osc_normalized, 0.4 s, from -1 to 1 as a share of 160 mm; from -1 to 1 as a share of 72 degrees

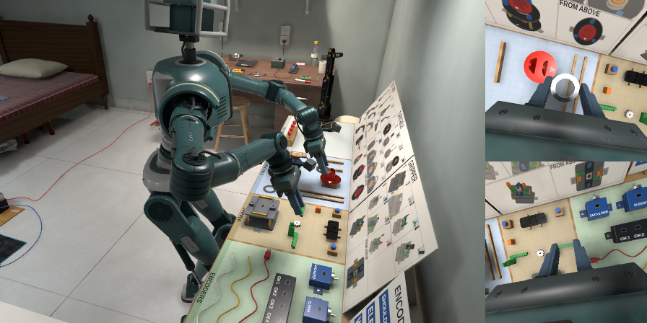R 364 -334 935, 40 -13 -91, -30 -95 1, 27. L 508 -24 890, 38 -12 -92, -29 -96 0, 51. Base. Camera 188 -1161 1547, 1 87 -49, 100 0 2

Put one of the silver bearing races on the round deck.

[0.000, 0.000, 0.000, 0.000, 0.000, 0.000, 0.52, -0.368, 0.427, 0.003, 0.000, 0.000, 0.000, 0.26, 0.000, 0.000, 0.000]
